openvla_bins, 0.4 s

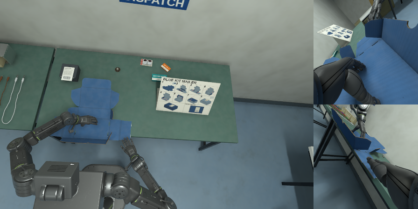R -202 324 1380, -22 17 96, -42 -91 7, 24, tips 46 87 63, 23 120 81, 3 126 89, -15 123 81, -34 103 71. L -487 146 1408, -9 34 93, -98 15 -15, 81, tips 13 8 102, 17 -89 104, 3 -90 106, -11 -91 102, -23 -88 86. Base. Camera 2227, 12 -36 -93

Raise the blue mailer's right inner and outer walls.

117 161 141 131 142 169 75 128 128 128 128 128 128 128 128 128 128 128 128 128 128 128 128 128 128 128 128 128 255 128 128 128 128 128 128 128 128 128 128 128 128 128 128 128 128 128 128
